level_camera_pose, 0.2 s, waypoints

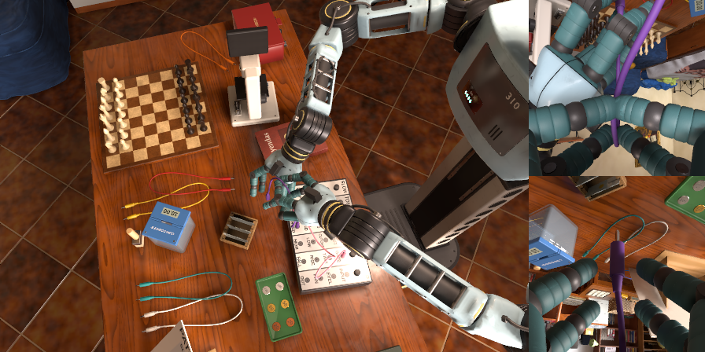R -19 857 361, -48 78 -41, 69 4 -72, 27, tips 19 -22 131, 19 22 131, -19 22 131, -19 -22 131. L 26 748 333, -60 50 63, -72 0 -69, 0, tips 19 4 110, 19 -6 110, -19 -7 129, -19 6 129. Base. Camera 1874, -2 90 44, 100 2 0
R495714340452578459569504428027t500500500i500500500m500500500r500500500 L507687333440550563428500431000t500500500i500500500m500500500r500500500 B500500500

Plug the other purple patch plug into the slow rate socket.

R495714340452578459569504428026t500502500i500498500m500498500r500502500 Lt500486487i500521478m500504499r500496499
